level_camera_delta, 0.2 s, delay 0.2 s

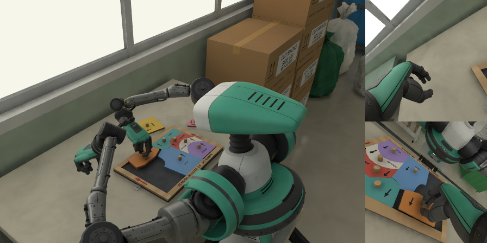R -145 845 1045, 2 100 -1, 78 -2 -62, 6, tips 16 36 124, 24 57 125, 6 57 126, -10 43 57, -22 41 51. L -288 761 838, 1 100 0, 93 -1 -36, 22, tips 15 -29 125, 24 -66 126, 6 -66 125, -10 -40 66, -22 -39 60. Base. Camera 891, 1 55 83, 100 -1 0

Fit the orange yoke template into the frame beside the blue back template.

R504508505500499500494t499508498i499496499m501496498r500500500l500500500 L501500500500500500501t500500500i500500500m500500500r500500500l501500499 B500500500
